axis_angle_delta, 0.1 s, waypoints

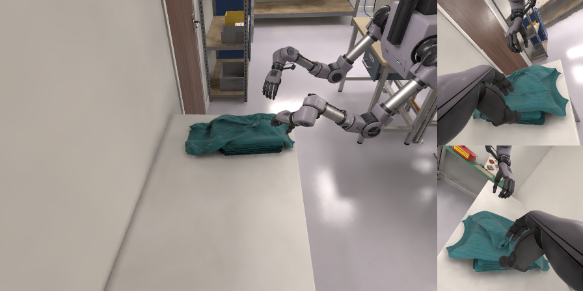R 585 -142 978, 11 22 -97, 42 88 24, 43, tips 15 18 124, 23 76 125, 5 76 125, -13 76 122, -34 77 109. L 584 144 979, 11 -22 -97, -43 87 -24, 44, tips 15 -17 125, 23 -77 125, 5 -76 125, -13 -77 121, -34 -77 109. Base. Camera 867 1223 1868, 3 -74 -67, -100 2 -6

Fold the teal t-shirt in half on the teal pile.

right position: -0.8 -0.4 -0.3; rotation: 0.67 -0.65 0.36 2.2; gripper: 5.3; thumb: 0.0 -0.5 0.0; index: 0.0 0.5 0.0; middle: 0.0 0.5 0.0; ring: 0.0 0.5 0.0; little: -0.1 0.5 0.0
left position: -0.7 0.1 -0.3; rotation: -0.53 -0.70 -0.48 2.4; gripper: 5.4; thumb: 0.0 0.5 0.0; index: 0.0 -0.5 0.0; middle: 0.0 -0.5 0.0; ring: 0.0 -0.5 0.0; little: -0.1 -0.5 0.0
base: 0.0 0.0 0.0
